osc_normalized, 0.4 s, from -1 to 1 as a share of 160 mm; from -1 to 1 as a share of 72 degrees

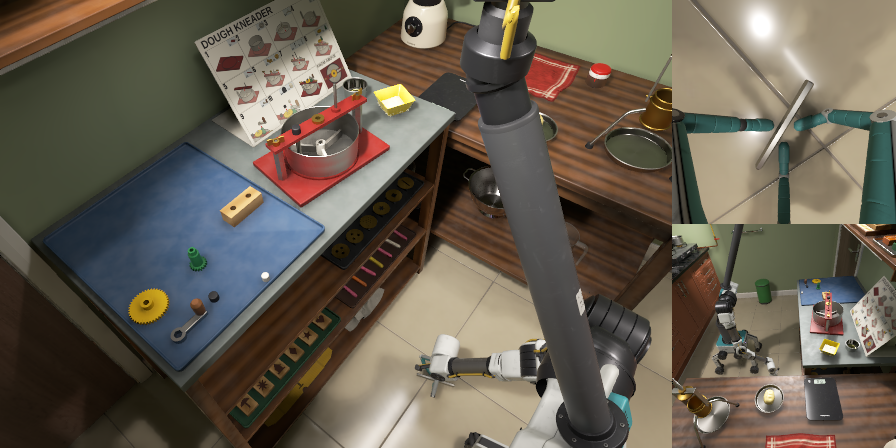R 444 -310 -21, 0 0 -100, 32 -95 0, 30, tips 0 -21 167, 18 11 168, -18 11 168. Base. Camera 287 346 1677, 42 -47 -78, -78 -63 -5

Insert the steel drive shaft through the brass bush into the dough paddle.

[0.000, 0.000, 0.000, 0.000, 0.000, 0.000, 0.79, 0.000, 0.037, -0.005, -0.034, -0.021, -0.002, 0.042, -0.021, 0.000, 0.000, 0.000, 0.000]
